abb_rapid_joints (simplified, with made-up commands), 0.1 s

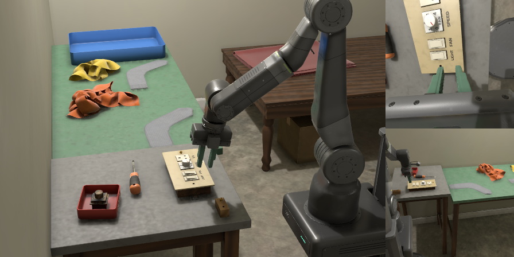R joints 9 16 111 -5 43 86, 416 -135 99, 16 -8 -98, -99 3 -17, 22. Torso joints 385. Base. Camera 758 1290 960, -19 -87 -45, -98 21 -1
MoveAbsJ [9.0,16.4,110.9,-4.9,42.6,86.4], v10, fine, tool0;
g_MoveTo 21.7;
Set_torso [385.3];
Set_base [0.0,0.0,0.0];

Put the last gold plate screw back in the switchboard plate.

MoveAbsJ [1.0,15.7,111.9,-3.3,47.6,92.2], v400, fine, tool0;
Set_base [-0.1,0.1,0.0];
